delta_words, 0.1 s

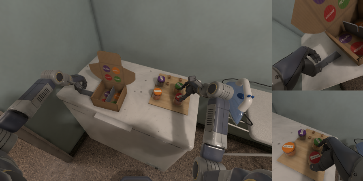R 261 555 454, -41 90 13, 31 0 95, 48, tips 15 4 125, 15 90 125, 6 44 74, -10 41 66, -22 39 60. L -341 602 524, -8 100 3, -33 0 -94, 16, tips 15 -31 124, 24 -62 125, 7 -62 125, -10 -40 66, -22 -39 60. Base. Head 0 49. Camera 659, 0 76 65, 100 0 0

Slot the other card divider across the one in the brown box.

R right 0 close 1t501500500i500500500m500500500r500500499l501500499 L down 3 tipaway 0 open 1t500500500i500501500m500500500r500500500l500500500 B500500500 E500499
